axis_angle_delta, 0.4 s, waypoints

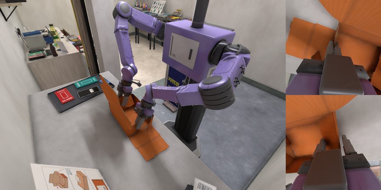R 470 -120 860, 36 4 -93, 1 -100 -4, 56. L 481 95 845, 52 14 -84, 18 -98 -5, 6. Base. Camera 724 529 1465, -42 -65 -63, -84 54 0

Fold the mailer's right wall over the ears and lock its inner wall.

right position: 0.2 -1.2 -2.3; rotation: -0.63 -0.77 -0.10 7.8; gripper: 5.5
left position: 0.0 0.1 -0.4; rotation: 0.73 0.63 0.25 0.8; gripper: 0.0
base: 0.0 0.0 0.0
